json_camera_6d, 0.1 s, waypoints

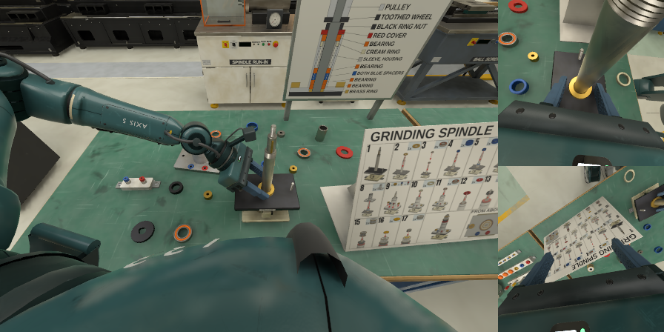R 388 -72 207, 0 64 77, -97 -20 17, 110. L 40 50 496, 73 53 44, -16 75 -64, 52. Base. Head 15 50. Camera 503, 0 -64 -77
{"right": {"position": [0.388, -0.072, 0.207], "rotation": [-0.261, 0.740, -0.620, -0.965, -0.200, 0.167], "gripper": 0.110}, "left": {"position": [0.040, 0.050, 0.496], "rotation": [0.666, -0.399, -0.631, -0.159, 0.750, -0.642], "gripper": 0.052}, "base": [0.000, 0.000, 0.000], "head": [0.263, 0.873]}

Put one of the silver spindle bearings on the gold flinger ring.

{"right": {"position": [0.388, -0.072, 0.207], "rotation": [-0.261, 0.740, -0.620, -0.965, -0.200, 0.168], "gripper": 0.110}, "left": {"position": [0.000, 0.046, 0.460], "rotation": [0.643, -0.337, -0.687, -0.282, 0.730, -0.622], "gripper": 0.052}, "base": [0.000, 0.000, 0.000], "head": [0.257, 0.872]}
